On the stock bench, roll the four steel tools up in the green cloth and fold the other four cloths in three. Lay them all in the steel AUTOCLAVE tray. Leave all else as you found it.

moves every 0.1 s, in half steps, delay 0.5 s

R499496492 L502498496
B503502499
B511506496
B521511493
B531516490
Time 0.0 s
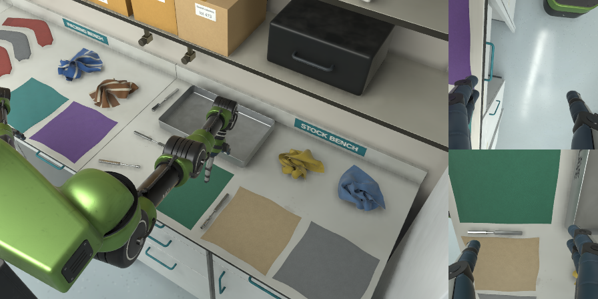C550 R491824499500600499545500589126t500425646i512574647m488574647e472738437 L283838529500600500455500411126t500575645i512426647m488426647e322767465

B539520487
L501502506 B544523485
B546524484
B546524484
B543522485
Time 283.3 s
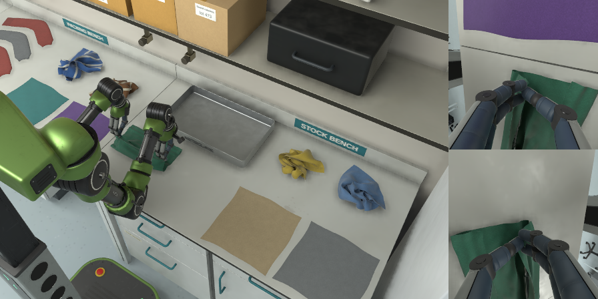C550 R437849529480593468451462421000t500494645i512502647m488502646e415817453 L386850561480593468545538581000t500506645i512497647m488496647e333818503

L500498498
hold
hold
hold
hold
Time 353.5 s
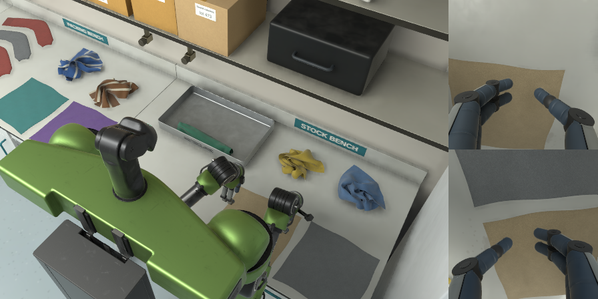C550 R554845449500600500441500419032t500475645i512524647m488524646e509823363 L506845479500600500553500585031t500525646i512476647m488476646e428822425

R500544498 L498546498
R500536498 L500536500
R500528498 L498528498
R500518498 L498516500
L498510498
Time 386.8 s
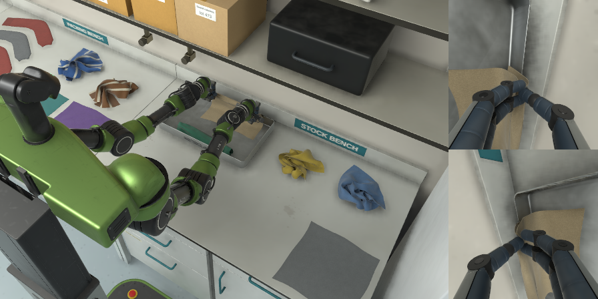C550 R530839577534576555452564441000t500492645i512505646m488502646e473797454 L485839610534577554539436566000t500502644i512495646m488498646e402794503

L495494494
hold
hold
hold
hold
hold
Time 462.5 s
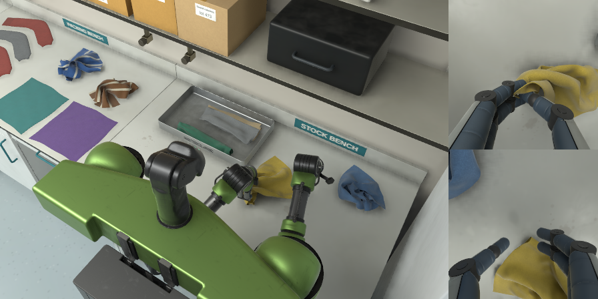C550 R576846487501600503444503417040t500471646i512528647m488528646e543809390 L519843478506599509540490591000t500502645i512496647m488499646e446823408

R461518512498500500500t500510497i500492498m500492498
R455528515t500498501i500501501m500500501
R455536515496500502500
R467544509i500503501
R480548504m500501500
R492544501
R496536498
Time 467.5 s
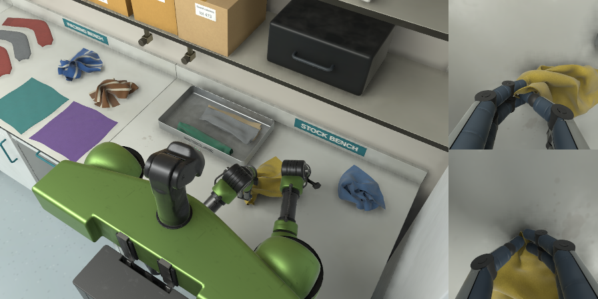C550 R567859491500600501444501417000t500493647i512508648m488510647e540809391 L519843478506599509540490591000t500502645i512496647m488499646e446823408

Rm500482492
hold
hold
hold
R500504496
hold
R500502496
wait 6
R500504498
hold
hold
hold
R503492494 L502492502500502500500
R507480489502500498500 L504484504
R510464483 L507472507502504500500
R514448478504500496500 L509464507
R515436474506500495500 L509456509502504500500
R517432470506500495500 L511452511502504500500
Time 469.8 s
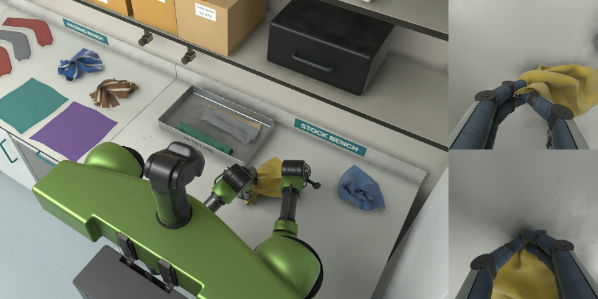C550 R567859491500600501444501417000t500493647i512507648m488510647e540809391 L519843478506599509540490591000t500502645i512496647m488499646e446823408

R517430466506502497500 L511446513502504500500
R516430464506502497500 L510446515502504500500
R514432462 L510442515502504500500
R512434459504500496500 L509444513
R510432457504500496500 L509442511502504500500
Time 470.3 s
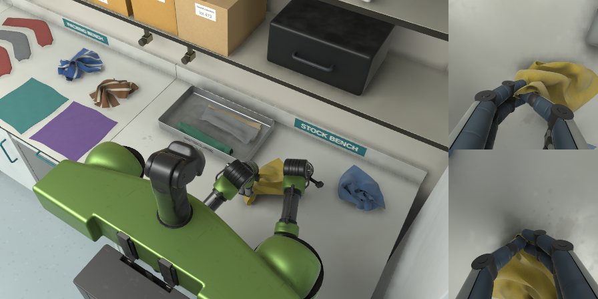C550 R569853488502600502444503417000t500496646i512506647m488507646e540810388 L521838480506599509542489590000t500502645i512496647m488499646e448822411

R509434455504502496500 L509442511
R507434455504502498500 L507442511502504500500
R508434457504502498500 L507442513
R506432459504500498500 L507442511504502498500
R504432459504500498500 L507442511
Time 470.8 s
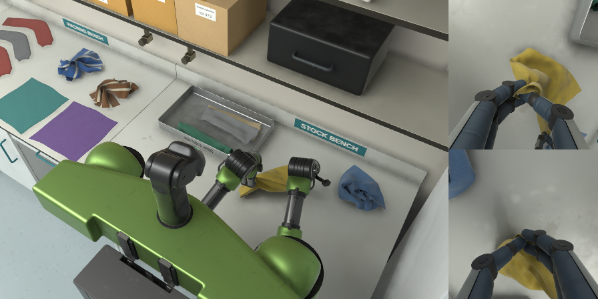C550 R573839481504600506443507418000t500496646i512506647m488507646e540813384 L523828483506599510545488589000t500502645i512496647m488499646e454821416

R502430462504500498500 L507442509504502498500
R500428464504502498500 L507440509
R499426470 L507440509502502500500
R499424472502500498500 L505440508502502500500
R498424476502500498500 L505442508
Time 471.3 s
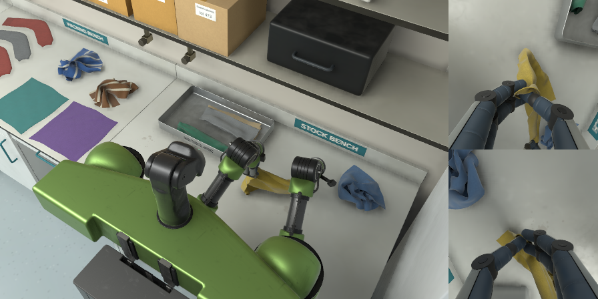C550 R574826473506599509443511419000t500496646i512506647m488507646e540814381 L525817486507599511547487588000t500502645i512496647m488499646e461818421

R498424476 L505442508
R496424478502500498500 L505442508502500500500
R496424478 L505442508
R496426482502500498500 L503446506502502498500
R496430484 L502452504502502498500
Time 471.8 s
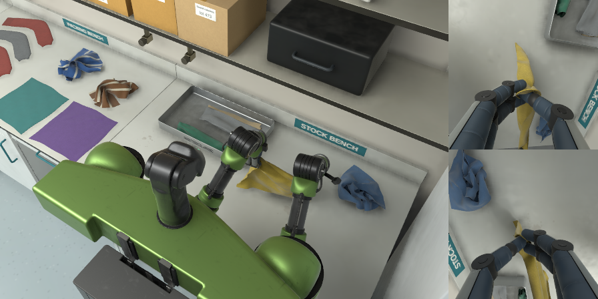C550 R575812467508599512443514419000t500496646i512506647m488507646e541814382 L526805488508599513547485587000t500502645i512496647m488499646e467815427

R495440488502500500500 L500460504
R495452490502500500500 L500468502
R495468492 L500478500
hold
hold
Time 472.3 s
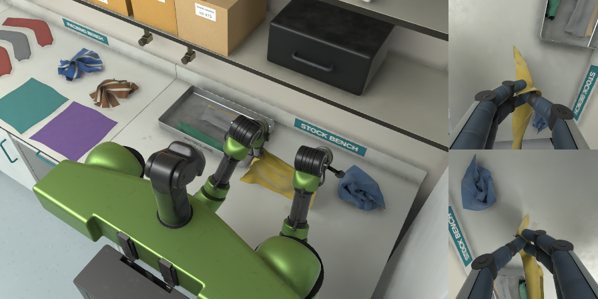C550 R574798463509599513443516419000t500496646i512506647m488507646e543811387 L527794490509599514548484586000t500502645i512496647m488499646e474810432

hold
L498498498
hold
hold
hold
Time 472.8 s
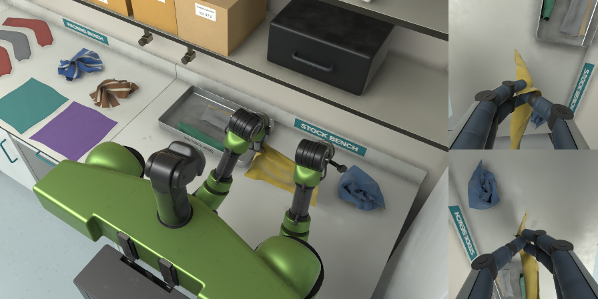C550 R574789461509599514443517420000t500496646i512506647m488507646e544808392 L528788490509598514548483586000t500502645i512496647m488499646e477807435

hold
hold
hold
hold
hold
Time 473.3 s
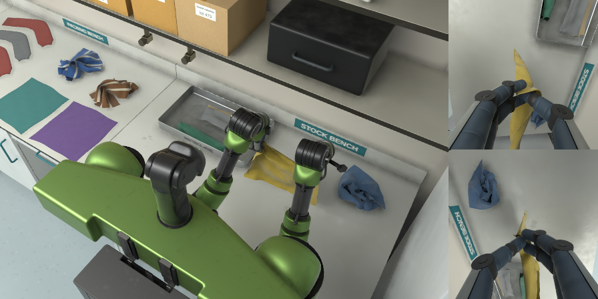C550 R574789461509599514443517420000t500496646i512506647m488507646e544807392 L528788490509599514548483586000t500502645i512496647m488499646e477807435

R495502490 L493502491502500500500
R490504481 L488504483
R483510470502500498500 L483508474
R476512462 L478510466502500500500
R473516456504500498500 L474514460502500498500
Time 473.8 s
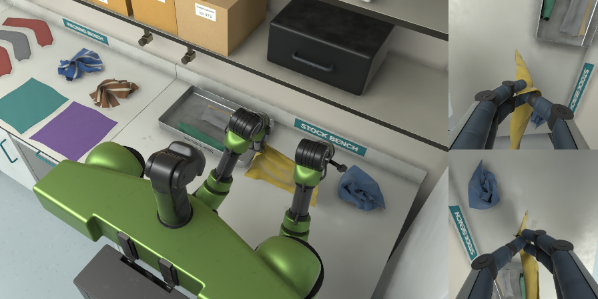C550 R574789461509599514443517420000t500496646i512506647m488507646e544807392 L528788490509599514548483586000t500502645i512496647m488499646e477807435

R471516455 L471516457
R471518453 L471518457502498498500
R471520453502500498500 L471520457
R471520453 L473522456504498500500
R471522453502500498500 L473522456
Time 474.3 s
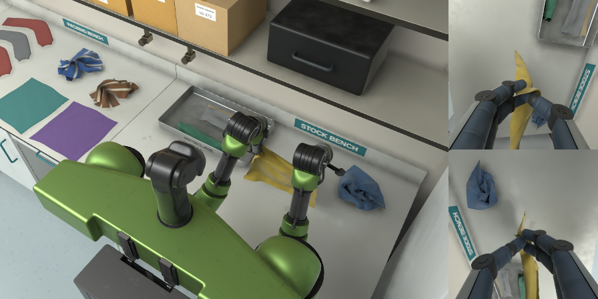C550 R572790458510598515443518420000t500496646i512506647m488507646e543810389 L526790487510598515548482586000t500502645i512496647m488499646e475809433

R471522455502502500500 L474522458502502500500
R471524455 L474524458
R473524454 L474526460
R473524456500502500500 L474526460500502500500
R473524456 L476528462
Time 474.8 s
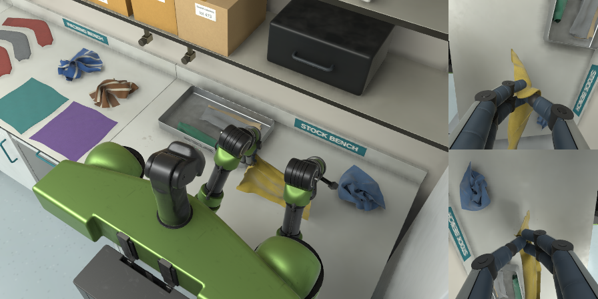C550 R566794449511598517443520420000t500496646i512506647m488506646e539815380 L521793479511598517548480586000t500502645i512496647m488499646e469814426

R474524458500502500500 L476526464500502500500
R476522464 L481524470
R481518472500502502500 L483520476500502500500
R488512481
L493506491
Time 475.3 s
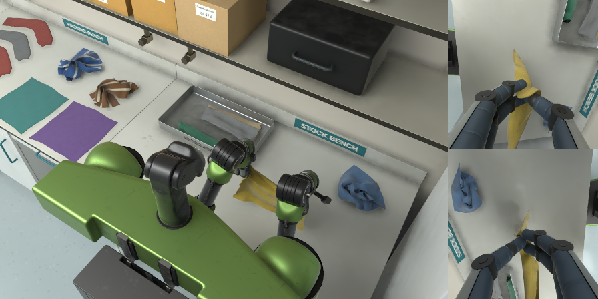C550 R561799441511598518443521421000t500496646i512506647m488506646e535819369 L516798471511598518548479585000t500502645i512496647m488499646e461819419

hold
hold
hold
hold
hold
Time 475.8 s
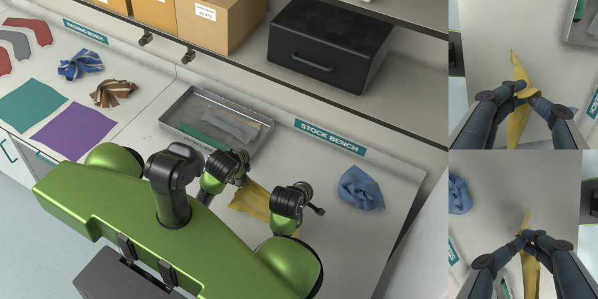C550 R557803434511598518442521422000t500496646i512506647m488506646e532822361 L512803466511598518550479584000t500502645i512496647m488499646e454821413

R502510502498500500500 L500510500500500502500
R505522506496500500500 L504522504498500502500
R510534515494498501500 L507536509494498505500
R514542521494498503500 L512544517492498505500
R519546530494498503500 L515548525492498505500
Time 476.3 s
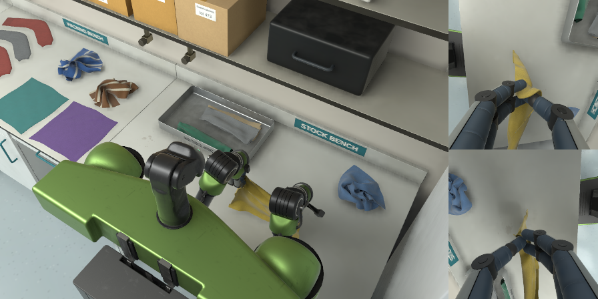C550 R557803434511598518441520422000t500496646i512506647m488506646e532822360 L512803466511598518550479584000t500502645i512496647m488499646e454821412

R522548534492498505500 L519550532492498505500
R524546540492498505500 L522548536492500505500
R526544542492500505500 L524546540492500505500
R529542543494500505500 L526542542494500503500
R529542545494500505500 L527542544494498503500
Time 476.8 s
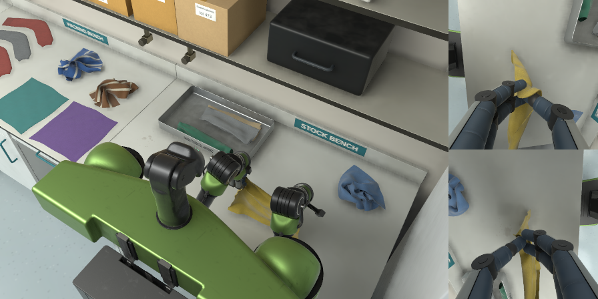C550 R558809437510598515442518421000t500496646i512506647m488506646e533822359 L513809467509598515550483585000t500502645i512496647m488499646e452822412

R529540545 L527540544494498503500
R529540545494498503500 L527540544494498503500
R529538545494498503500 L529538543494500503500
R529540545494498503500 L527540544494500503500
R529540545494500503500 L527540546494500503500
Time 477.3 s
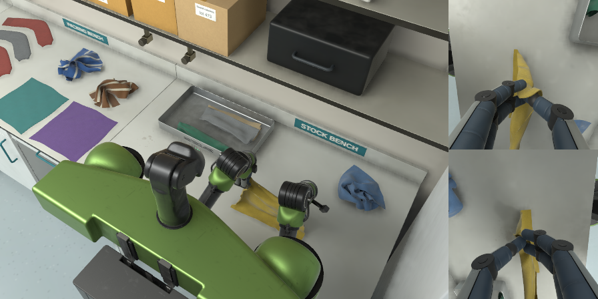C550 R563817444507599510442512420000t500496646i512506647m488506646e534821362 L518818474506599510550489586000t500502645i512496647m488499646e454821414

R529540543494500505500 L527542544494498505500
R529540543494500505500 L527540544494498505500
R529540543494500505500 L527540544492498505500
R529540545492500505500 L527540544492500505500
R529542543492500505500 L527540544492500505500
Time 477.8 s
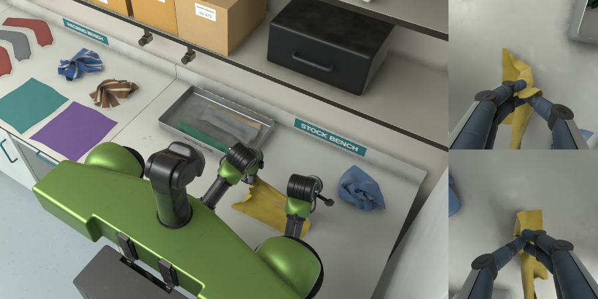C550 R569825453504600505442507419000t500496646i512506647m488506646e537820367 L523826483503600506549494587000t500502645i512496647m488499646e458819419

R529542545492500505500 L527540544492500505500
R529542543492500505500 L527540544492500505500
R529540543492500505500 L527540544492500505500
R529540543492500505500 L527540544492500505500
R529542543492500505500 L527540544492500505500
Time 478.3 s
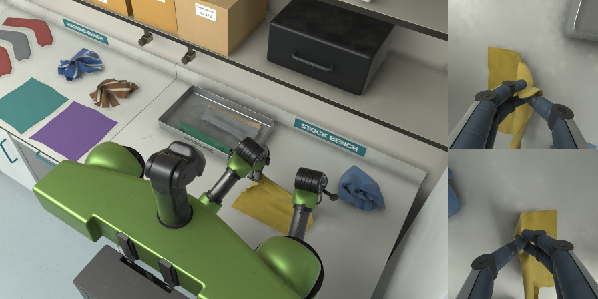C550 R574834462501600500442501418000t500496646i512506647m488506646e540817374 L529834492500600500549500587000t500502645i512496647m488499646e463817425

R529542543490500505500 L527540544490500505500
R529542545491500507500 L527540544490500505500
R529540545491500507500 L527540544490500505500
R527540544491500507500 L527538544490500505500
R526536540490500505500 L526536540490500505500
